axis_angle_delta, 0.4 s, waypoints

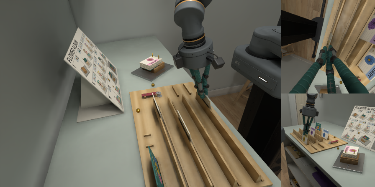R 328 43 79, -24 1 -97, 51 85 -11, 8. Camera 606 514 461, -9 -81 -58, -98 17 -9

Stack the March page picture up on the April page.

position: 0.0 -0.7 7.4; rotation: 0.16 0.15 -0.97 5.1; gripper: 0.0
